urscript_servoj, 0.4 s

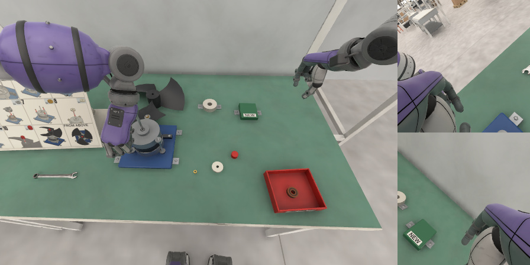R joints 86 64 -71 104 65 -61 29, 530 -268 202, 0 0 -100, 97 23 0, 22, tips 15 21 124, 15 73 126, 7 43 74, -10 40 66. L joints 107 48 -111 106 108 -96 -133, 342 229 127, 7 4 -100, 98 -18 6, 10, tips 18 -29 106, 18 -65 107, 6 -43 74, -10 -40 66. Torso joints 503. Base. Head 4 55. Camera 115 5 537, 57 4 -82, 8 -100 0
servoj([1.5054, 1.1197, -1.2335, 1.8183, 1.1381, -1.0597, 0.5086]) # right
rq_move(195) # right
set_thumb([0.015, 0.021, 0.124]) # right
set_index([0.015, 0.073, 0.126]) # right
set_middle([0.007, 0.043, 0.074]) # right
set_ring([-0.010, 0.040, 0.066]) # right
servoj([1.8697, 0.8356, -1.9288, 1.8571, 1.8905, -1.6758, -2.3198]) # left
rq_move(229) # left
set_thumb([0.018, -0.029, 0.106]) # left
set_index([0.018, -0.065, 0.107]) # left
set_middle([0.006, -0.043, 0.074]) # left
set_ring([-0.010, -0.040, 0.066]) # left
set_torso([0.503])
set_base([0.000, 0.000, 0.0000])
set_head([0.0755, 0.9615])

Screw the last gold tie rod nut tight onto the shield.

servoj([1.5044, 1.1192, -1.2343, 1.8175, 1.1373, -1.0590, 0.5086]) # right
set_index([0.015, 0.072, 0.126]) # right
set_middle([0.007, 0.044, 0.073]) # right
servoj([1.8305, 0.9329, -1.8878, 1.9567, 2.0234, -1.4152, -1.8059]) # left
rq_move(228) # left
set_thumb([0.018, -0.028, 0.106]) # left
set_middle([0.006, -0.044, 0.074]) # left
set_base([0.000, 0.000, -0.0001])
